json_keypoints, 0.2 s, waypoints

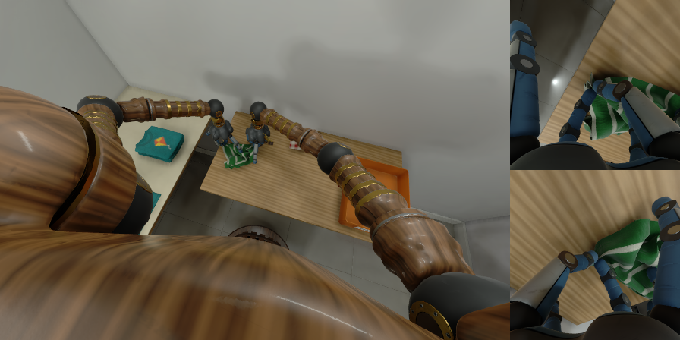R 662 183 867, 0 0 -100, -17 98 0, 0, tips 0 -7 179, 115 0 177, 0 12 179, -129 0 171. L 617 378 868, 0 0 -100, 97 -23 0, 0, tips 0 8 179, 124 0 174, 0 -10 178, -115 0 177. Base. Camera 96 23 1779, 40 12 -91, 30 -95 0
{"right": {"points": [662.3, 182.7, 987.4, 663.6, 172.7, 867.4, 660.1, 192.4, 867.4], "thumb": [0.0, -6.8, 178.8], "index": [115.3, 0.2, 177.0], "middle": [-0.3, 11.9, 178.8], "ring": [-129.2, 0.2, 171.0]}, "left": {"points": [616.4, 377.9, 988.0, 626.6, 375.5, 868.1, 607.1, 380.1, 868.0], "thumb": [0.0, 8.3, 179.5], "index": [123.6, -0.1, 174.5], "middle": [-0.3, -10.5, 178.1], "ring": [-115.3, 0.0, 177.0]}, "base": [0.0, 0.0, 0.000]}

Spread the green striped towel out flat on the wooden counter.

{"right": {"points": [661.2, 182.2, 990.2, 662.5, 171.9, 870.2, 658.9, 192.2, 870.2], "thumb": [0.0, 18.8, 160.9], "index": [115.4, 0.2, 176.9], "middle": [-0.3, -24.1, 151.8], "ring": [-130.1, 0.2, 170.3]}, "left": {"points": [615.5, 377.9, 990.9, 625.7, 375.6, 870.9, 606.2, 380.1, 870.8], "thumb": [0.0, -17.8, 161.0], "index": [128.6, -0.1, 171.0], "middle": [-0.1, 24.1, 151.8], "ring": [-115.1, 0.0, 177.1]}}
